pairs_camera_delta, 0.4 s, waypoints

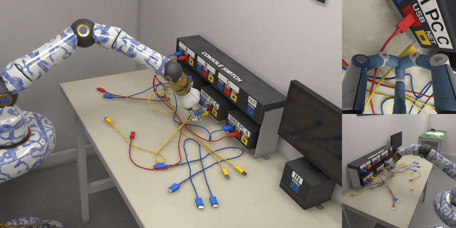R 111 4 1620, 43 60 67, 73 20 -65, 0, tips 0 -7 134, 7 4 129, -7 6 134. Base. Camera 909, 7 -84 -53

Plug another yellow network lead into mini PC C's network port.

position x=+3 y=+0 z=+1 rotation rx=+0.0 ry=+0.0 rz=-0.1 grip=-1 thumb thumb_x=+0 thumb_y=+9 thumb_z=-6 index index_x=-5 index_y=-3 index_z=-3 middle middle_x=+11 middle_y=-9 middle_z=-9 | base forward=+0 left=+0 turn_left=+0.0
